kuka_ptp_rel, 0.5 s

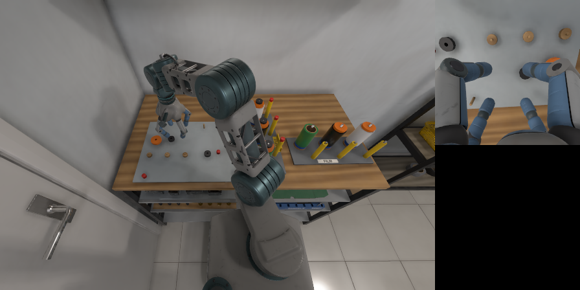R joints -21 -26 23 92 0 65 4, 493 361 114, 0 0 -100, 73 68 -1, 73, tips 0 -46 157, 46 0 158, 0 46 158, -46 0 158. Torso joints 545. Base. Head 2 55. Camera 12 166 686, 57 2 -82, 3 -100 0

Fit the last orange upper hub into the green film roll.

PTP_REL {A1 -9.24, A2 4.63, A3 16.05, A4 -20.24, A5 -0.26, A6 4.39, A7 3.52}
